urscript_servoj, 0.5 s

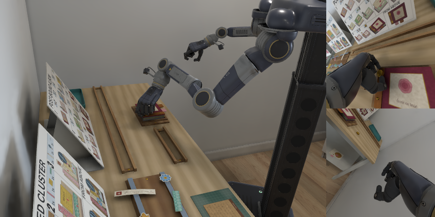R joints 105 75 -101 110 81 -33 -36, 437 -396 141, 33 -17 -93, 83 53 20, 20, tips 16 23 106, 17 72 107, 6 44 74, -10 40 66, -21 39 59. L joints 13 45 -61 72 1 -104 100, 550 148 30, 1 0 -100, -47 -89 0, 14, tips 16 -25 107, 18 -66 108, 7 -44 74, -10 -40 66, -21 -39 59. Torso joints 590. Base. Camera 235 1258 639, 19 -88 -44, -97 -23 4
servoj([1.8381, 1.3160, -1.7696, 1.9162, 1.4222, -0.5838, -0.6206]) # right
rq_move(202) # right
set_thumb([0.016, 0.023, 0.106]) # right
set_index([0.017, 0.072, 0.107]) # right
set_middle([0.006, 0.044, 0.074]) # right
set_ring([-0.010, 0.040, 0.066]) # right
set_little([-0.021, 0.039, 0.059]) # right
servoj([0.2224, 0.7783, -1.0622, 1.2593, 0.0209, -1.8158, 1.7425]) # left
rq_move(217) # left
set_thumb([0.016, -0.025, 0.107]) # left
set_index([0.018, -0.066, 0.108]) # left
set_middle([0.007, -0.044, 0.074]) # left
set_ring([-0.010, -0.040, 0.066]) # left
set_little([-0.021, -0.039, 0.059]) # left
set_torso([0.590])
set_base([0.000, 0.000, 0.0000])

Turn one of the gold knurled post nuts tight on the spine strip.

rq_move(204) # right
set_index([0.016, 0.072, 0.107]) # right
set_little([-0.021, 0.039, 0.060]) # right
servoj([0.1588, 0.7986, -1.0090, 1.1859, 0.0281, -1.8721, 1.8383]) # left
rq_move(255) # left
set_thumb([0.019, -0.043, 0.100]) # left
set_index([0.020, -0.051, 0.101]) # left
set_middle([0.007, -0.044, 0.071]) # left
set_ring([-0.010, -0.040, 0.063]) # left
set_little([-0.021, -0.039, 0.057]) # left
set_base([0.000, 0.000, -0.0001])
